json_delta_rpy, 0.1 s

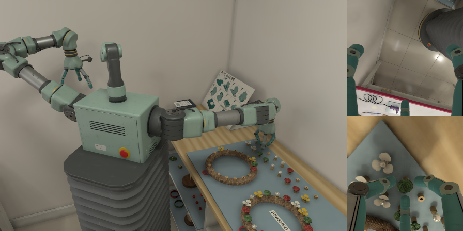R 529 -571 864, 0 0 -100, -54 -84 0, 37, tips 0 -26 146, 23 13 146, -23 13 146. L 264 398 1198, 0 0 -100, 0 -100 0, 142, tips 0 82 147, 71 -41 147, -71 -41 147. Base. Camera -695 -488 1657, 83 30 -48, 34 -94 -1

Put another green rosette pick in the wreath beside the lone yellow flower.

{"right": {"position": {"x": -0.1, "y": -0.1, "z": 0.4}}}
